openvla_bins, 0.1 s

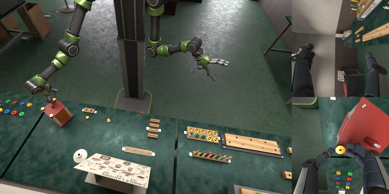R -728 13 1182, -2 59 80, -3 80 -59, 29, tips 0 -24 146, 12 22 147, -12 22 146. L 467 -159 946, 78 59 -22, -14 50 86, 126, tips 0 75 145, 12 -74 147, -12 -74 147. Base. Camera 1176, 3 -58 -81

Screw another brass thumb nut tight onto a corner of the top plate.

128 128 128 129 104 94 58 128 128 128 128 128 128 128 128 128 128 128 128 128 128 128 255 128 128 128 128 128 128 128 128 128 128 128 128
